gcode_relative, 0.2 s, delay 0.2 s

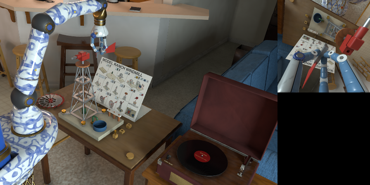R 488 -140 450, 0 1 -100, 34 94 0, 6, tips 0 -18 146, 5 5 146, -6 5 146. Base. Camera -702 -831 1009, 81 30 -51, 39 -92 8

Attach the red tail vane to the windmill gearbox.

G91 G1 X0.8 Y24.5 Z4.3 A0.1 B-0.1 C2.0 S0.0
